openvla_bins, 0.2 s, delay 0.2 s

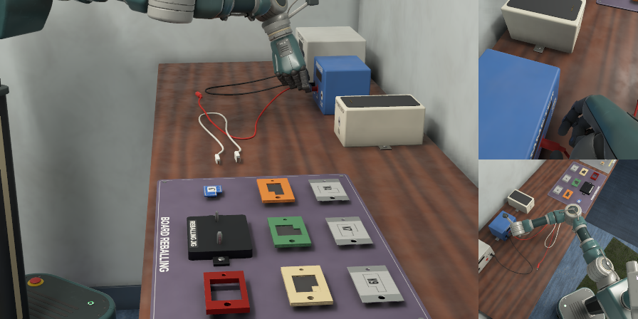R 171 -181 1850, 43 66 62, 3 68 -74, 11, tips 16 29 106, 17 65 108, 6 44 69, -10 41 61, -22 40 55. Base. Camera 536, 0 -94 -35

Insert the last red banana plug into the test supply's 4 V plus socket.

123 123 125 128 128 128 25 128 128 128 128 128 128 128 128 128 128 128 129 127 128 129 128 128 128
